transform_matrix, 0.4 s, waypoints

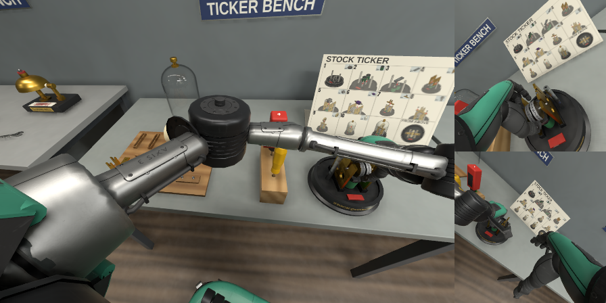R 417 -360 1098, 0 0 -100, 94 35 0, 96, tips 15 -12 123, 21 106 124, 4 106 125, -13 107 122, -28 104 102. L 529 -158 921, 23 4 -97, -93 -30 -23, 33, tips 15 -14 124, 15 -79 125, 7 -44 73, -10 -40 68, -22 -39 58. Base. Head 24 38. Camera 140 34 1282, 62 32 -71, 40 -92 -6
right matrix: -0.346 0.938 0.001 0.417 0.938 0.346 -0.002 -0.360 -0.002 0.000 -1.000 1.098; gripper: 0.096; thumb: 0.015 -0.012 0.123; index: 0.021 0.106 0.124; middle: 0.004 0.106 0.125; ring: -0.013 0.107 0.122; little: -0.028 0.104 0.102
left matrix: 0.298 -0.926 0.230 0.529 -0.954 -0.297 0.040 -0.158 0.032 -0.232 -0.972 0.921; gripper: 0.033; thumb: 0.015 -0.014 0.124; index: 0.015 -0.079 0.125; middle: 0.007 -0.044 0.073; ring: -0.010 -0.040 0.068; little: -0.022 -0.039 0.058
base: 0.000 0.000 0.000
head: 0.413 0.668

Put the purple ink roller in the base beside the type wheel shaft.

right matrix: -0.346 0.938 0.002 0.417 0.938 0.346 -0.002 -0.360 -0.003 0.001 -1.000 1.098
left matrix: 0.253 -0.940 0.229 0.525 -0.967 -0.252 0.034 -0.141 0.026 -0.230 -0.973 1.035; gripper: 0.032; index: 0.015 -0.080 0.125; middle: 0.007 -0.043 0.075; ring: -0.010 -0.040 0.066
